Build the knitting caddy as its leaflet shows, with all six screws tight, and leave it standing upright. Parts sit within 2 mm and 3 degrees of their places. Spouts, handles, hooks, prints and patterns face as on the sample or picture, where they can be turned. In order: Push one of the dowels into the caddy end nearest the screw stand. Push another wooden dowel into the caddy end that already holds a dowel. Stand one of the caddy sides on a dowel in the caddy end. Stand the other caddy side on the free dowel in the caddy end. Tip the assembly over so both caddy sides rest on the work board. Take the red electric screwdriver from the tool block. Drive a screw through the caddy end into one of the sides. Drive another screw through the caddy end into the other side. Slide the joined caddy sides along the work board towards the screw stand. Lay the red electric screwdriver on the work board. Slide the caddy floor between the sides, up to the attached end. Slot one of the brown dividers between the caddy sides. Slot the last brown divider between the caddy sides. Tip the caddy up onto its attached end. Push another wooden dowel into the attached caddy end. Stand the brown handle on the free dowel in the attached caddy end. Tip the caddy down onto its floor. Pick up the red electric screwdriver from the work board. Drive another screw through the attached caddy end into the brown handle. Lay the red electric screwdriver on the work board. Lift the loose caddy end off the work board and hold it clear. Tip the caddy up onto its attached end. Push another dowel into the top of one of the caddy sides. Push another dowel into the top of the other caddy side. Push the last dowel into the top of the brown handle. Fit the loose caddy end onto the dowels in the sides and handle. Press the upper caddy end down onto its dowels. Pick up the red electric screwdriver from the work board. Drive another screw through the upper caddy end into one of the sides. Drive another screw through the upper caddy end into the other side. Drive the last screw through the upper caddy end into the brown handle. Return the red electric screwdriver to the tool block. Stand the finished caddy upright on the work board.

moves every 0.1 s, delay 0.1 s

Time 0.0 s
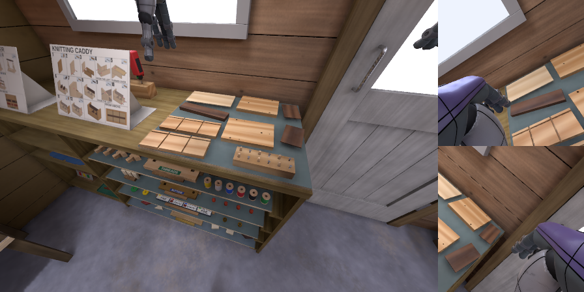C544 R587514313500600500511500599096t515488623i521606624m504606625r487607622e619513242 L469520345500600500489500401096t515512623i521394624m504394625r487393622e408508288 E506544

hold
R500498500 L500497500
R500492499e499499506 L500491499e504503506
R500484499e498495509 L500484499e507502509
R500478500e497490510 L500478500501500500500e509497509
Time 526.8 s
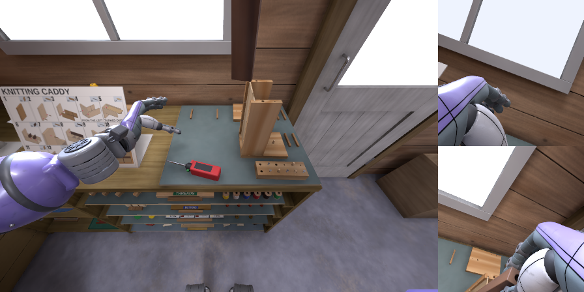C549 R515493348499600495531505595012t513530626i520558624m504558624r490543556e558482286 L461569340568550553541533415096t515512623i521394624m504394626r488393621e381556246 E500549

R554497510497489501500 L487482494497510514500
R556500509497489502500 L487482491496510514500
R550507508497490501500 L490484489496511514500
R545516509498492501500 L491484488497511514500
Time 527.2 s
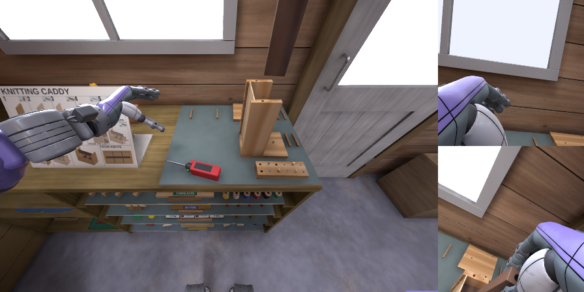C549 R537494352498599490516510598012t513530626i520558624m504558624r490543556e573487285 L456563336563567540520535409096t515512623i521394624m504394626r488393621e376541242 E500549

R533529511498494501500 L493485487497511514500
R523540511499495500500e529523500 L494487485497511514500
R517548510499496500500e530526498 L494488485497511514500
R515552506e529528498 L494488486496511515500
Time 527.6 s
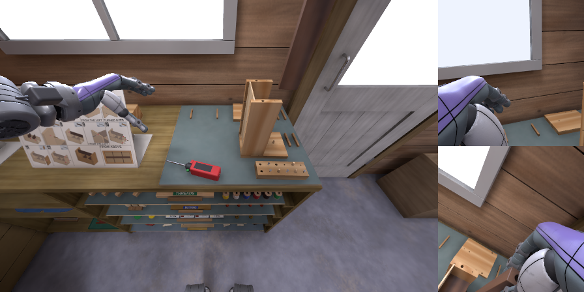C549 R549510356498599488507512599012t513530626i520558624m504558624r490543556e586497285 L453557329553580528499533406096t515512623i521394624m504394626r488393621e375535238 E500549

R513553504499498501500e527529497 L494489489496511515500
R512554503499498501500 L494490491496511514500
R513554502499497500500 L492489493497511514500
R513554502499497500500 L492491495497512514500
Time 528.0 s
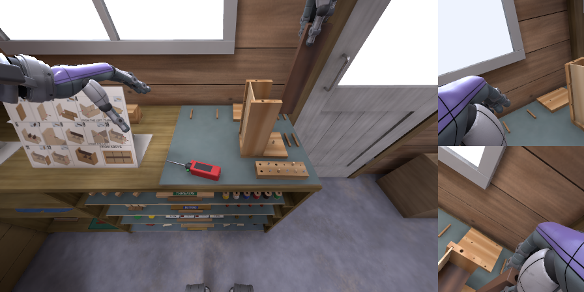C549 R554533358498599487504513599012t513530626i520558624m504558624r490543556e597509284 L449553325538591516477526406096t515512623i521394624m504394626r488393621e376534240 E500549

R512553502 L491490496497512515500
R511550501500498501500e516521493 L491490497496511515500
R508542501 L491490497497510514500
R505533500 L491490497497511514500
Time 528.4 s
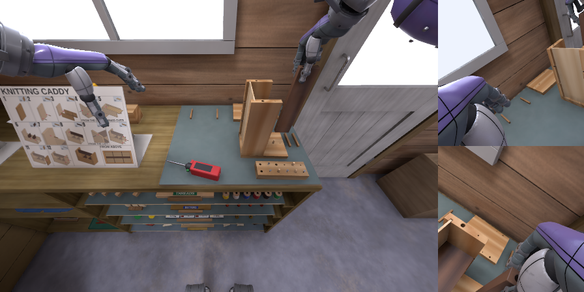C549 R559554358498599486501514599012t513530626i520558624m504558624r490543556e603519281 L445549323520598506458514411096t515512623i521394624m504394626r488393621e377534247 E500549

R502522500499500500500 L491490497497511514500
R500512500 L492492497497509512500
R500506500 L494494497498507510500
R500501500 L496496498499504507500
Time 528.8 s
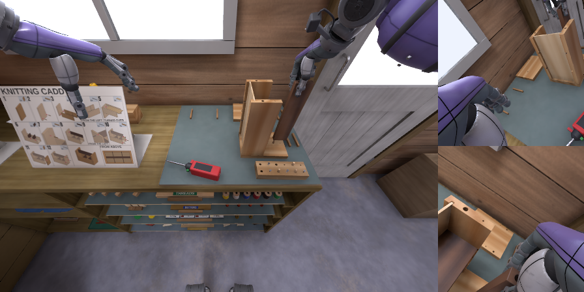C549 R560561358497599485501515599012t513530626i520558624m504558624r490543556e604522281 L441545321503600501444502417096t515512623i521394624m504394626r488393621e380534255 E500549

L498498499499502503500
hold
hold
hold
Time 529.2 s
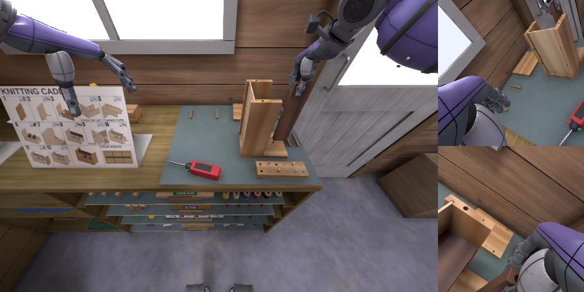C549 R560561358497599485501515599012t513530626i520558624m504558624r490543556e604522281 L440545321500600500443500418096t515512623i521394624m504394626r488393621e380533256 E500549

hold
hold
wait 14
R499502500
R498504500
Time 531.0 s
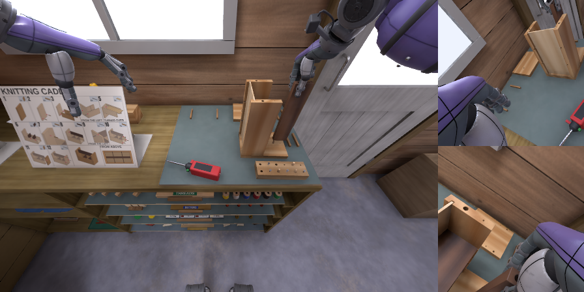C549 R559561358497599486501514599012t513530626i520558624m504558624r490543556e604522281 L440545321500600500443500418096t515512623i521394624m504394626r488393621e380533256 E500549

R498503500
hold
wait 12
R500500500
R500501500
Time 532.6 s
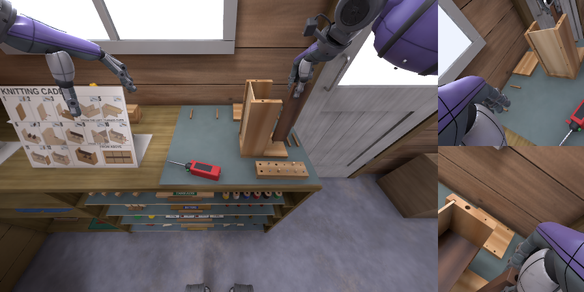C549 R559562358497599486501514599012t513530626i520558624m504558624r490543556e604523281 L440545321500600500443500418096t515512623i521394624m504394626r488393621e380533256 E500549

R500503501
R500505500
R500507500
R500509500
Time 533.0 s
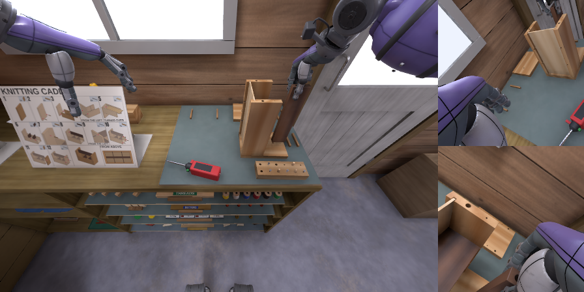C549 R559564359498599486501514599012t513530626i520558624m504558623r490543556e604524281 L440545321500600500443500418096t515512623i521394624m504394626r488393621e380533256 E500549

R500511500
R500513500 L500500501
R500512500
R500511500
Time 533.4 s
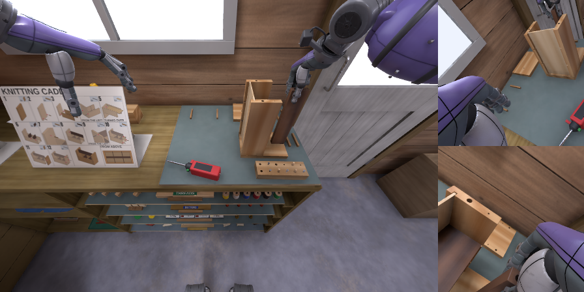C549 R559567359497599486501514599012t513530626i520557624m504557623r490543556e605525281 L440545321500600500443500418096t515512623i521394624m504394626r488393621e380533256 E500549

hold
hold
hold
hold
hold
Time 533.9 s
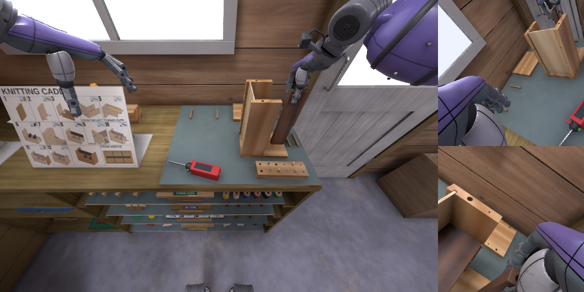C549 R559567359497599486501514599012t513529626i520557624m504557623r490543556e605525281 L440545321500600500443500418096t515512623i521394624m504394626r488393621e380533256 E500549

hold
hold
hold
hold
